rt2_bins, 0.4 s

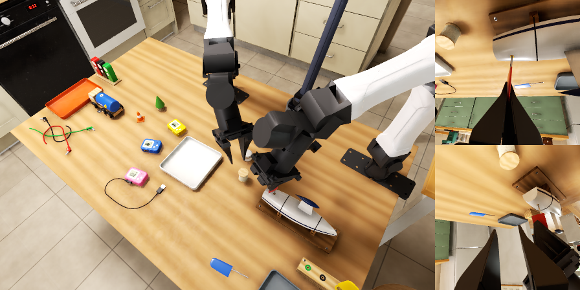R 357 9 144, 32 59 -75, -86 50 3, 30. L 353 121 116, 46 -16 -87, 35 94 1, 2. Camera 640 259 711, -40 -45 -80, -67 74 -8

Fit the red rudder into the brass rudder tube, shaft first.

0 128 128 128 128 128 128 152 128 128 110 127 126 128 255
